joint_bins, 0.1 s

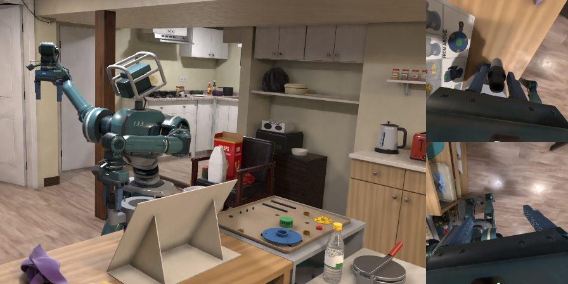R joints -1 134 42 97 -36 112 -144, 297 -292 467, 0 0 -100, 0 -100 0, 110. L joints 95 32 -86 53 -90 97 8, 609 284 174, 1 0 -100, -22 -97 0, 45. Torso joints 406. Base. Camera 1741 1121 652, -90 -39 -18, -40 91 5

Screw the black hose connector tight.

128 128 128 128 128 128 128 255 128 128 128 128 128 128 140 104 128 128 128 128
